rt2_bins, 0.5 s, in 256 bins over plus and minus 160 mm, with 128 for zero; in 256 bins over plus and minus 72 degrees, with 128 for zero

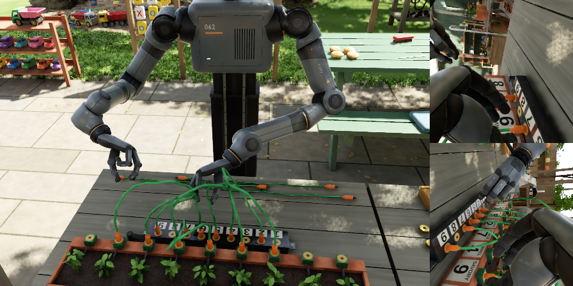R 527 -295 196, 70 16 -70, -11 99 11, 27, tips 17 25 123, 25 68 124, 6 68 124, -13 40 67. L 509 -60 103, 69 -13 -71, 4 99 -14, 26, tips 17 -26 124, 25 -68 125, 6 -68 125, -13 -41 67. Base. Camera 1343 86 879, -82 -11 -56, -10 99 -4

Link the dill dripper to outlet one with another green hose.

0 121 126 130 128 128 128 183 128 128 128 128 128 128 128 128 128 128 128 128 123 128 131 128 128 128 186 128 128 128 128 128 128 128 128 128 128 128 128 128 128 128
